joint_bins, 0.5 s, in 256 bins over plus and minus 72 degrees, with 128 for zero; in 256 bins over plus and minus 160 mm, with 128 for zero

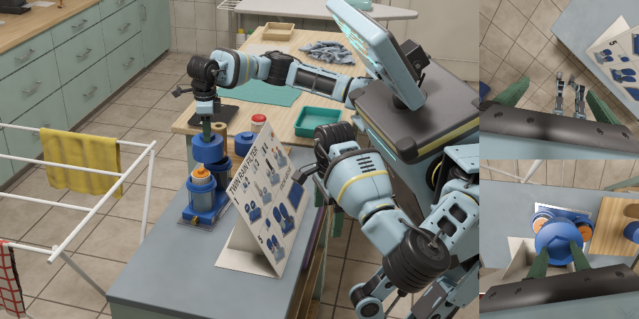R joints 127 39 -84 74 -84 105 -132, 587 -287 1072, -2 1 -100, -20 -98 -1, 40. L joints 118 46 -63 124 107 -112 81, 383 199 1082, 0 0 -100, 0 -100 0, 110. Torso joints 412. Base. Camera 802 1201 1876, -18 -84 -51, -98 21 -1

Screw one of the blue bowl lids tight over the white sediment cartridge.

128 113 127 112 126 127 124 64 128 128 128 128 128 128 128 255 128 128 128 128
